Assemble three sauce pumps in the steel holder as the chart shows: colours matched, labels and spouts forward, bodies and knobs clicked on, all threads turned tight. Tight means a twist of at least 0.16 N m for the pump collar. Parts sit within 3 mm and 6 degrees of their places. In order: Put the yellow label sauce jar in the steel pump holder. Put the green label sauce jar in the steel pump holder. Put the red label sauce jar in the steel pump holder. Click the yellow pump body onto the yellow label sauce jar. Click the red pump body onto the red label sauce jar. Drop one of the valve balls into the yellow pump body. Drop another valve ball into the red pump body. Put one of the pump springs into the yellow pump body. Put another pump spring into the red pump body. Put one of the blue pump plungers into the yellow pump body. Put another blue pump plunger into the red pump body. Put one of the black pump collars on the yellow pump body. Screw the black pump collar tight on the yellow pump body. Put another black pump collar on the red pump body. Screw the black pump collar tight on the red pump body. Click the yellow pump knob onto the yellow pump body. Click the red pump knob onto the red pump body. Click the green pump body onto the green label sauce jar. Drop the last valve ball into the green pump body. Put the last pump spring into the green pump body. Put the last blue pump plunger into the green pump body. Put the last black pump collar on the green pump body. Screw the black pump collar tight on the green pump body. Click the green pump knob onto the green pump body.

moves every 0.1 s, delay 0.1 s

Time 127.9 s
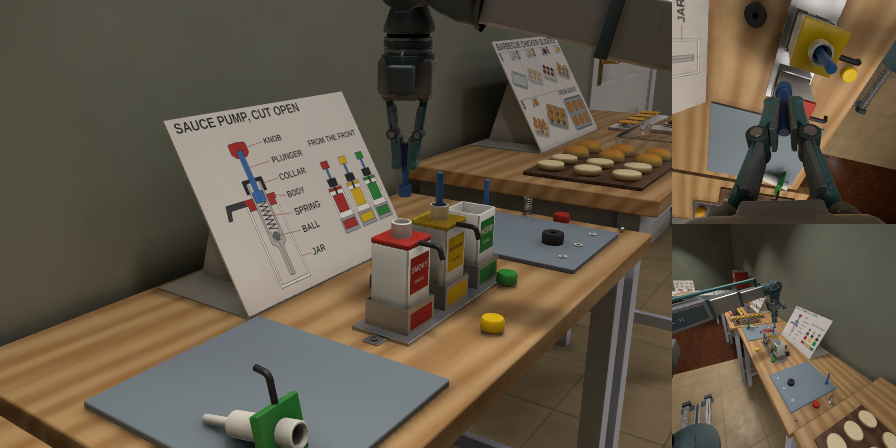C517 R518551486500600501596500470008e541499475

R497507473
R498504489
hold
R500500500
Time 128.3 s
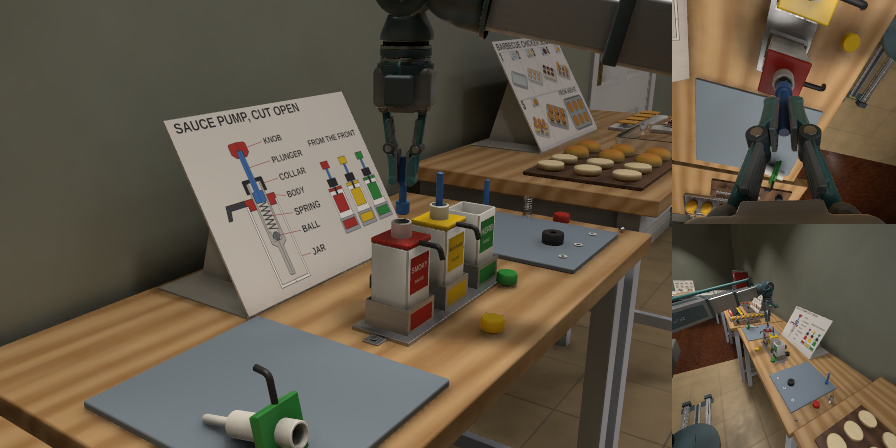C517 R517553477500600500596500470008e541501469

hold
hold
R500503500
R499507500
R499513500
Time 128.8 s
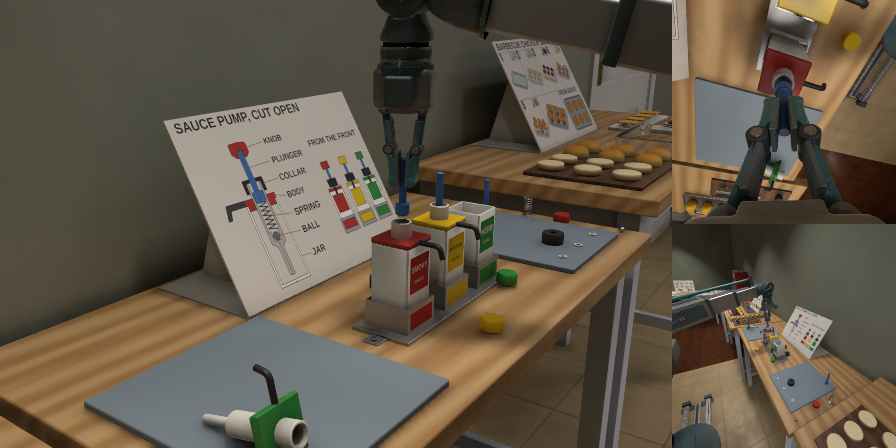C517 R517554477500600500596500470008e541501469

R500517500
R500519500
R500517500
R500513500
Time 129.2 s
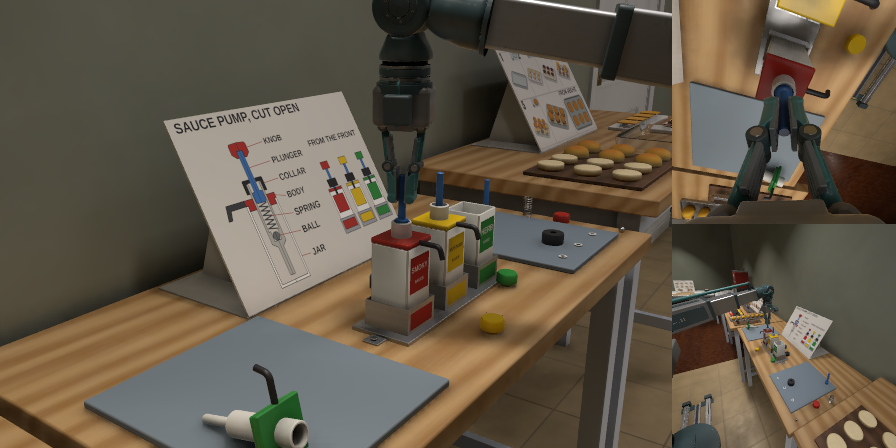C517 R517560477500600500596500470008e541507469

R500509500
hold
R500502500
hold
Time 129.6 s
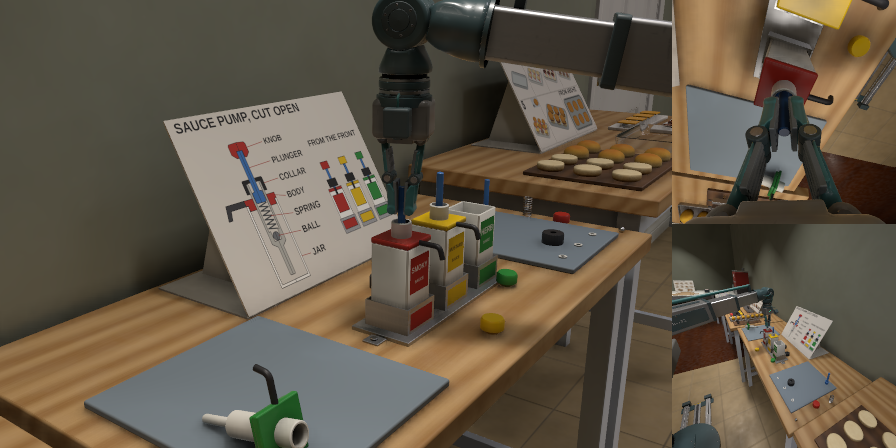C517 R517562477500600500596500470008e541509469

hold
hold
R500500500500500500517
hold
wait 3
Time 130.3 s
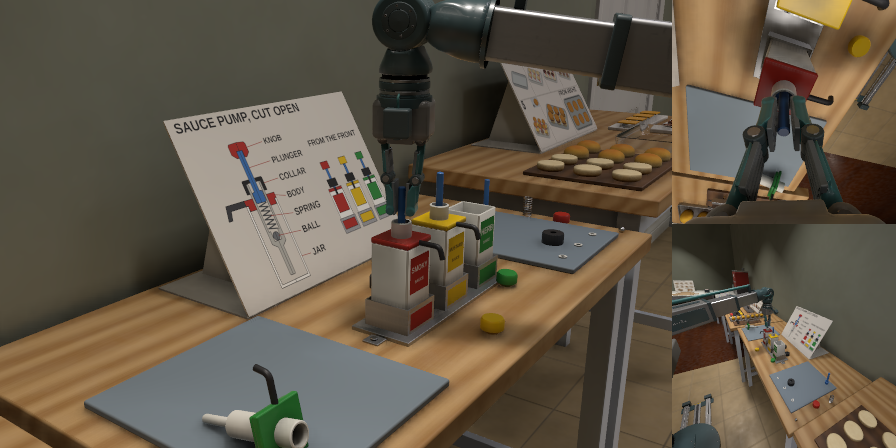C517 R517562477500600500596500470023e541509469

hold
hold
hold
R500484500
R500468501
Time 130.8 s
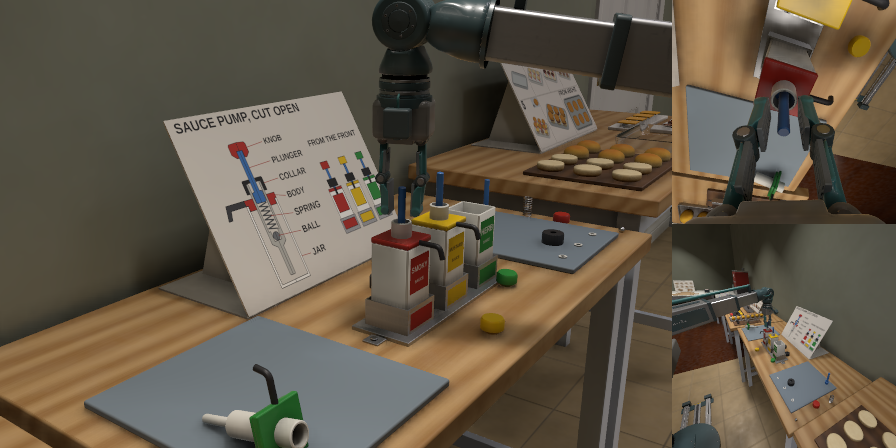C517 R517561477500600500596500470025e541508469

R500457504499499499500
R500461509499497499500
R499479526497493499500
R498501544496488499532
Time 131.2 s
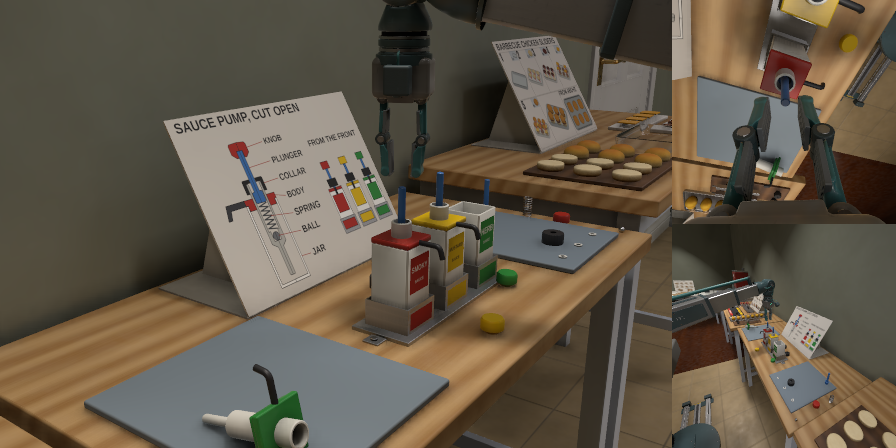C517 R517548480501600498597499474025e540496473

R500521560494484498500
R504533565493481498500
R510539564492479499500
R515544562492478499500
